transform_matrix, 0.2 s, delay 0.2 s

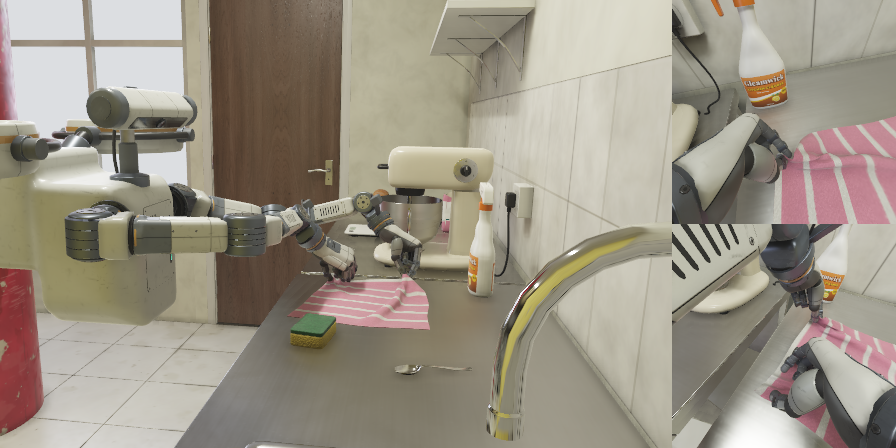R 453 278 924, -4 45 -89, 100 6 -1, 18, tips 16 23 124, 16 70 124, 6 44 73, -10 40 65, -21 39 58. L 626 252 945, 5 -48 -88, -99 -13 2, 0, tips 7 -45 121, 18 -50 123, 7 -45 63, -10 -43 56, -22 -42 51. Camera 610 -1075 1333, -12 97 -19, 99 13 2
right matrix: -0.049 0.998 -0.037 0.453 0.888 0.061 0.455 0.278 0.456 -0.011 -0.890 0.924; gripper: 0.018; thumb: 0.016 0.023 0.124; index: 0.016 0.070 0.124; middle: 0.006 0.044 0.073; ring: -0.010 0.040 0.065; little: -0.021 0.039 0.058
left matrix: 0.123 -0.991 0.045 0.626 -0.870 -0.130 -0.475 0.252 0.477 0.019 -0.879 0.945; gripper: 0.000; thumb: 0.007 -0.045 0.121; index: 0.018 -0.050 0.123; middle: 0.007 -0.045 0.063; ring: -0.010 -0.043 0.056; little: -0.022 -0.042 0.051

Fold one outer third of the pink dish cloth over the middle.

right matrix: -0.048 0.998 -0.041 0.456 0.890 0.061 0.452 0.278 0.453 -0.015 -0.891 0.920; gripper: 0.000; thumb: 0.016 0.042 0.120; index: 0.017 0.052 0.121; middle: 0.006 0.044 0.068; ring: -0.010 0.040 0.060; little: -0.020 0.040 0.055
left matrix: 0.123 -0.991 0.045 0.626 -0.870 -0.130 -0.476 0.252 0.477 0.019 -0.879 0.945; thumb: 0.018 -0.067 0.111; index: 0.022 -0.027 0.110; ring: -0.010 -0.042 0.056
